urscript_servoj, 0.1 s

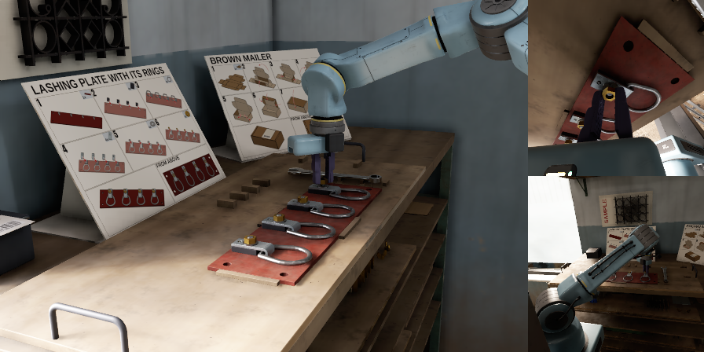R joints 51 63 54 74 -74 80 -153, 627 -271 872, 0 0 -100, -70 -72 0, 16. Torso joints 493. Base. Camera 256 816 1187, 41 -87 -26, -91 -42 -2
servoj([0.8951, 1.1067, 0.9364, 1.2885, -1.2896, 1.3934, -2.6669])
rq_move(197)
set_torso([0.493])
set_base([0.000, 0.000, 0.0000])

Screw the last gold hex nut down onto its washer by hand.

servoj([0.8268, 1.0285, 0.7541, 1.3084, -1.0790, 1.2766, -2.2955])
rq_move(255)
